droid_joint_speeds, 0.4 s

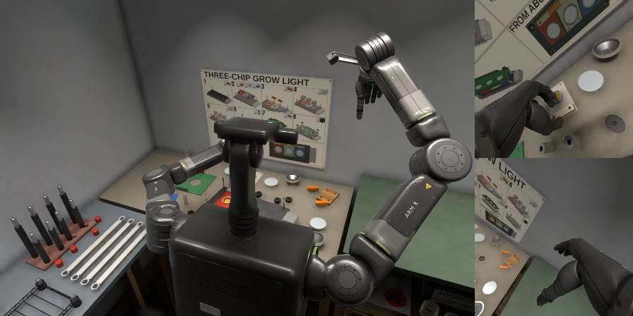R joints 133 29 -74 70 -98 102 -141, 562 -181 466, 0 0 -100, 100 0 0, 96, tips 15 -12 123, 21 106 124, 4 106 125, -13 107 122, -28 104 102. L joints 80 43 -70 79 56 -62 34, 663 260 45, 0 -1 -100, -100 6 0, 29, tips 15 -25 124, 24 -68 125, 6 -69 125, -10 -41 66, -22 -39 59. Torso joints 189. Base. Camera -407 -222 896, 76 37 -54, 39 -92 -7

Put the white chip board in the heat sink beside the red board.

[0.00, 0.00, 0.00, 0.00, 0.00, 0.00, 0.00, 0.00, 0.000, 0.000, 0.000, 0.000, 0.000, 0.000, 0.000, 0.000, 0.000, 0.000, 0.000, 0.000, 0.000, 0.000, 0.000, -0.11, -0.01, -0.02, -0.02, -0.08, 0.12, 0.00, 0.80, 0.000, -0.011, 0.001, 0.000, 0.013, 0.000, 0.000, 0.012, 0.000, 0.000, 0.000, 0.000, 0.000, 0.000, 0.000, 0.000, 0.000, 0.000, 0.000]
